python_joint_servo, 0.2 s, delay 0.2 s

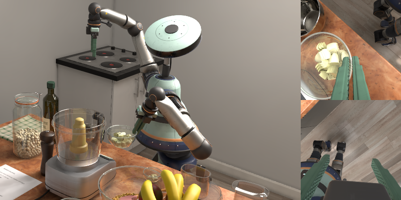R joints 163 24 -138 69 -31 111 -153, 382 -232 1310, 0 0 -100, 0 -100 0, 80. L joints 136 106 -89 130 -54 107 -49, 240 333 1114, 23 -39 -89, -97 -7 -22, 5. Torso joints 338. Camera 601 1964 1901, -23 -91 -36, -97 21 8
right.servo_j([2.846, 0.421, -2.414, 1.208, -0.545, 1.929, -2.675])
right.gripper.move(0.080)
left.servo_j([2.379, 1.854, -1.547, 2.277, -0.936, 1.870, -0.851])
left.gripper.move(0.005)
torso.move(0.338)

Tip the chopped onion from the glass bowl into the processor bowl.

right.servo_j([2.847, 0.422, -2.414, 1.209, -0.545, 1.928, -2.674])
left.servo_j([2.468, 1.573, -1.339, 2.092, -0.788, 1.976, -0.446])
left.gripper.move(0.000)
